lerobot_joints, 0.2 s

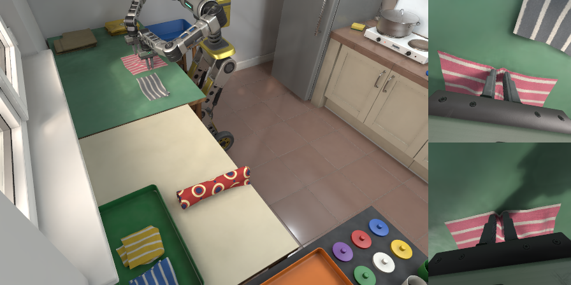R joints 80 58 -103 109 78 -72 -40, 400 -254 14, 1 0 -100, -100 -7 -1, 15. L joints 67 9 -87 91 67 -89 -4, 382 -37 14, 0 -1 -100, 100 7 0, 15. Torso joints 375. Base. Camera 765 1511 919, -33 -61 -72, -88 48 0
{"right_j1.pos": 80.3, "right_j2.pos": 57.6, "right_j3.pos": -102.8, "right_j4.pos": 109.0, "right_j5.pos": 77.6, "right_j6.pos": -71.8, "right_j7.pos": -40.3, "right_grip.pos": 13, "left_j1.pos": 66.7, "left_j2.pos": 8.6, "left_j3.pos": -87.1, "left_j4.pos": 91.0, "left_j5.pos": 67.0, "left_j6.pos": -89.2, "left_j7.pos": -4.1, "left_grip.pos": 14, "t1.pos": 375.1, "forward.pos": 0.0, "left.pos": 0.0, "turn_left.pos": 0.0}

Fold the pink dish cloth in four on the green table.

{"right_j1.pos": 80.1, "right_j2.pos": 57.2, "right_j3.pos": -102.8, "right_j4.pos": 108.8, "right_j5.pos": 77.4, "right_j6.pos": -71.7, "right_j7.pos": -39.9, "right_grip.pos": 11, "left_j1.pos": 66.6, "left_j2.pos": 8.8, "left_j3.pos": -87.2, "left_j4.pos": 90.6, "left_j5.pos": 67.3, "left_j6.pos": -89.3, "left_j7.pos": -4.5, "left_grip.pos": 10, "t1.pos": 374.8, "forward.pos": -0.1, "left.pos": 0.0, "turn_left.pos": 0.0}
